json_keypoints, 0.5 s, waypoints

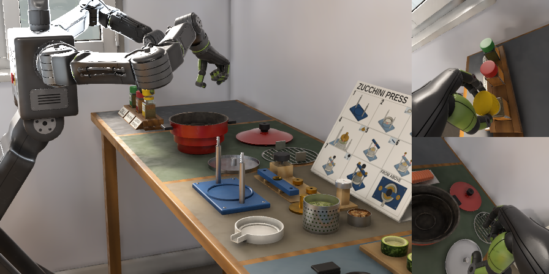R 498 -194 235, 0 1 -100, 92 38 0, 30, tips 16 16 107, 16 78 107, 6 43 75, -10 40 66, -21 39 59. L 434 316 140, 9 0 -100, 35 -94 3, 39, tips 15 -18 124, 24 -73 126, 6 -71 126, -11 -43 56, -22 -42 51. Base. Camera -197 -1999 611, 34 90 -27, 94 -35 -1
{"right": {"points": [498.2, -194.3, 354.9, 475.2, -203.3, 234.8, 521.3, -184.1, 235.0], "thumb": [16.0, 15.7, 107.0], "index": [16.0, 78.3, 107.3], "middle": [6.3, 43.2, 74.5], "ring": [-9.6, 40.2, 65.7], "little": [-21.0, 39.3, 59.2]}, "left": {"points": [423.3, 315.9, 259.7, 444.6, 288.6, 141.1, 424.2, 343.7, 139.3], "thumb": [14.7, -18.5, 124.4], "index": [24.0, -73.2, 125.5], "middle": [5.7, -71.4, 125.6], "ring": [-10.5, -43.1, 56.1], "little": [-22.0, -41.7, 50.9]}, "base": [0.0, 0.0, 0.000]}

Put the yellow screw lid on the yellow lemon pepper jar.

{"right": {"points": [498.2, -194.6, 354.9, 475.1, -203.4, 234.8, 521.4, -184.2, 235.0], "thumb": [15.9, 15.1, 106.7], "index": [15.8, 78.5, 107.1], "middle": [6.3, 43.2, 74.6], "ring": [-9.9, 40.2, 65.2], "little": [-21.5, 39.4, 58.5]}, "left": {"points": [420.7, 315.5, 250.3, 443.1, 295.3, 132.1, 428.0, 336.1, 130.3], "thumb": [15.5, -30.9, 122.3], "index": [23.0, -65.2, 124.8], "middle": [5.7, -66.2, 124.3], "ring": [-10.7, -43.4, 56.0], "little": [-21.5, -41.5, 51.4]}, "base": [0.2, 0.2, 0.000]}
